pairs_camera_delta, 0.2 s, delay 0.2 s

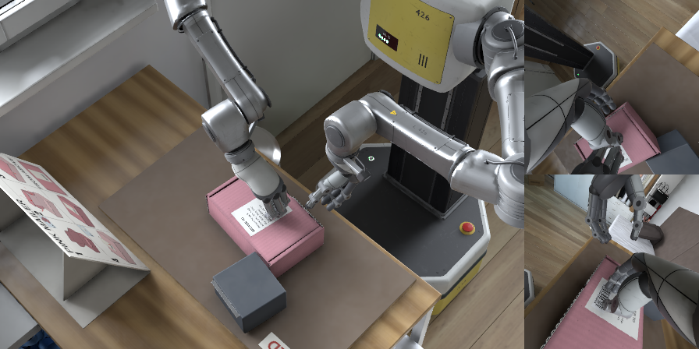R 22 61 1776, 9 54 83, 64 61 -47, 20, tips 16 32 134, 25 69 135, 6 70 136, -12 69 131. L 124 61 1689, -56 69 45, -61 3 -80, 49, tips 13 -18 134, 25 -83 136, 6 -83 136, -12 -84 131. Base. Camera 1591, -4 -57 -82

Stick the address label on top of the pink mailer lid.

R: position x=+9 y=-6 z=+7 rotation rx=+0.5 ry=+0.1 rz=-0.2 grip=+2 thumb thumb_x=+0 thumb_y=+1 thumb_z=+0 index index_x=+0 index_y=+0 index_z=+0 middle middle_x=+1 middle_y=+3 middle_z=+2 ring ring_x=+0 ring_y=+0 ring_z=+0 | L: position x=+0 y=+1 z=+0 rotation rx=+0.0 ry=+0.0 rz=+0.1 grip=+1 thumb thumb_x=-1 thumb_y=+0 thumb_z=+0 middle middle_x=+0 middle_y=+0 middle_z=+0 ring ring_x=+0 ring_y=+0 ring_z=+0 | base forward=+0 left=+0 turn_left=+0.0
